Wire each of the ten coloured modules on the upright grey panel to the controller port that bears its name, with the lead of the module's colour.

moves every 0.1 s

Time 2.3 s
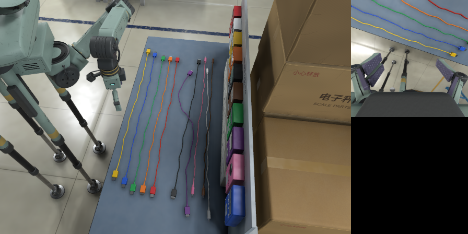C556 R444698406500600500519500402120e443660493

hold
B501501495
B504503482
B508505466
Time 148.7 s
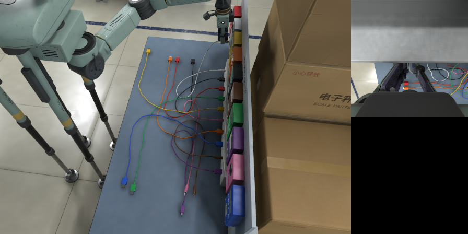C556 R557699495514599499487500401011e464666510

R510501497499501498500
R511501497499501497500
R511501497
hold
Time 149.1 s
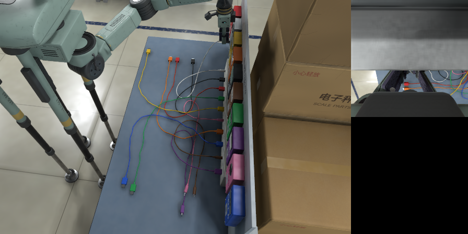C556 R558699495514599498487500401011e465666509

hold
R503500499500500499500
R499499500500500501500
R498499500
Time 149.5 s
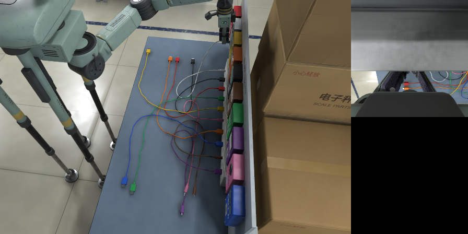C556 R558699495513599498487500401011e465666509

hold
hold
R500499500500500500500
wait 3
R499499500500500500510
hold
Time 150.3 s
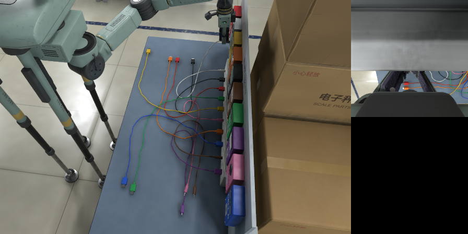C556 R558699495513599498487500401014e465666509

hold
hold
hold
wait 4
R500500499500500501500
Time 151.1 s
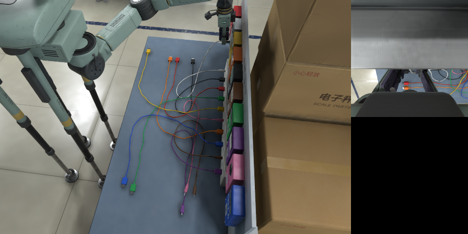C556 R558699495513599498487500401021e465666509

hold
hold
hold
R492491502500499500500
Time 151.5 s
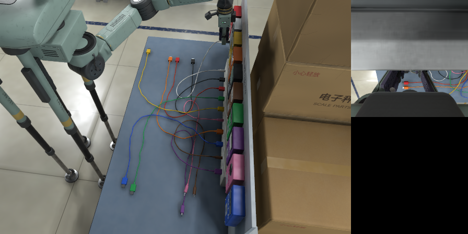C556 R558699494513599498487500401021e465666509

R484482503500497500500
R480479503500491500500
R480483503500484500500
R479489503500482500500e481489509
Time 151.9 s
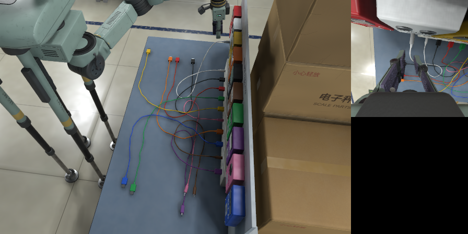C556 R549691496513599501504500400021e459663512

R477495503500482500507e478493511
R476501504501481500500e480497511
R477505504501481500500
R478509504500481500500
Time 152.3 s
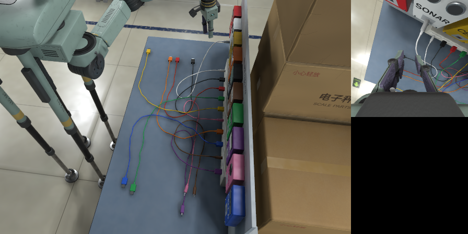C556 R539691498513599506532501405028e450661517

R479511504500482500500
R479513503500482500500
R480514503500481500500e482501508
R482516503500481500500e485500506
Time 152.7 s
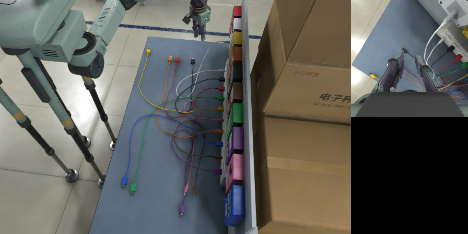C556 R530697499512599510558501418028e442662522

R484518502500482500500e487504506
R487521502500482500500e490506505
R490522502500481500500e493506504
R494523501500482500500e496507503
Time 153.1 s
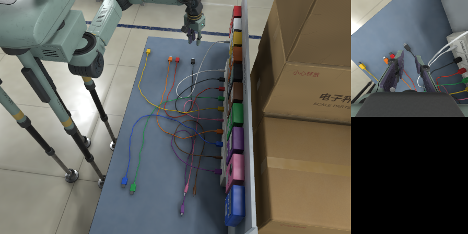C556 R525707500509599513579501438028e437664524

R497525500500482500500e500507502
R499526500500482500500e502507501
R500527500500481499500
R500527500500481499500
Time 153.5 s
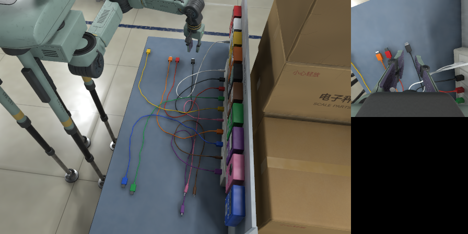C556 R524719500506599515593500463028e437668525

R500527500501481500500
R500526500501482500500
R500526500500483499500e504507500
R499522501500488499500e501507501
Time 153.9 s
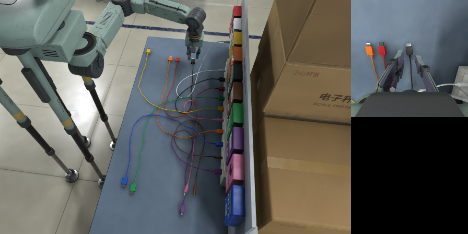C556 R524730500502599517599500489028e440672525

R499518500500494500500e501508501
R500511500
hold
R500499500500500500500
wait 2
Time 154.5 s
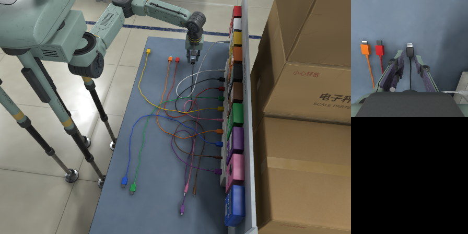C556 R524734500501599517600500492028e440674525

hold
R500500500
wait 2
R501507500500498500500
R501514500500497500500
R501516499
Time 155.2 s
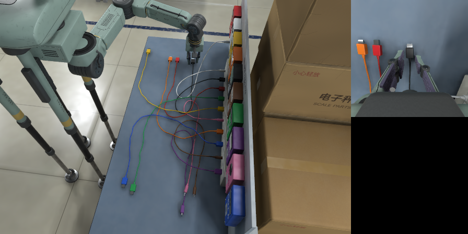C556 R524737500501599517600500494028e441676525

R500513500
R500507500
hold
R500501500500500500472
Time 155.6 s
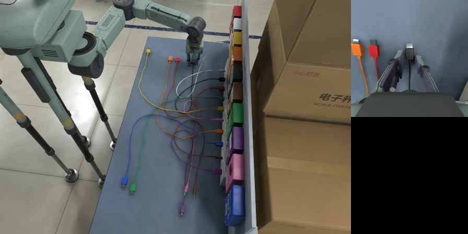C556 R524740500500599517600500495028e441678525

hold
hold
hold
hold
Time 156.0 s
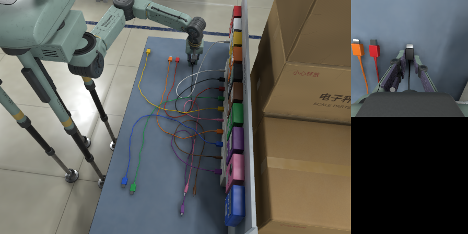C556 R524740500500599517600501495020e441678525

hold
hold
hold
R501490500
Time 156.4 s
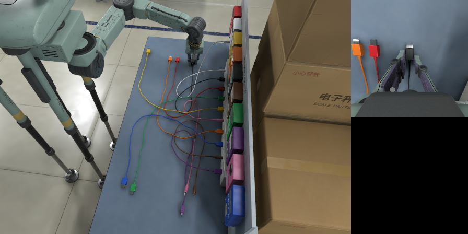C556 R524740500500599517600501495019e441678525

R501477500500502499500
R500464500500508500500e495480499
R500457500500514500500e495477498
R500453500500517500500e494479498
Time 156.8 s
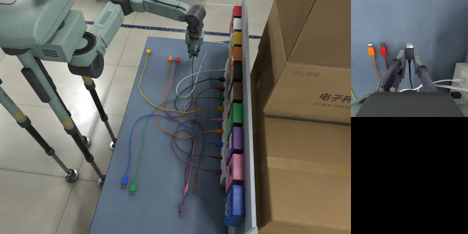C556 R524723500504599517598500480019e439671524

R500452500500518500500e496480497
R500453497500518500500e497480496
R500459491500517501500e501483495
R501467480500518501500e505486494
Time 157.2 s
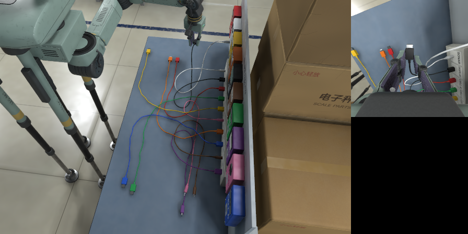C556 R524704497508599515589500454019e438662523

R501476470500518500500
R500485463500518500500
R500490459500518500500
R501493456500517500500e516495492
